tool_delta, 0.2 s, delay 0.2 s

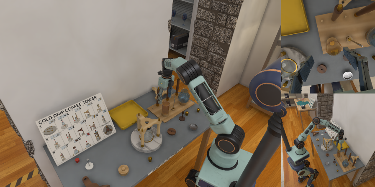R 164 904 1084, 0 100 -1, 72 1 70, 91. Base. Camera 1846, 0 62 78, 100 1 0

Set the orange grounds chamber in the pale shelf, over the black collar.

R502521507500500499500 B500500500
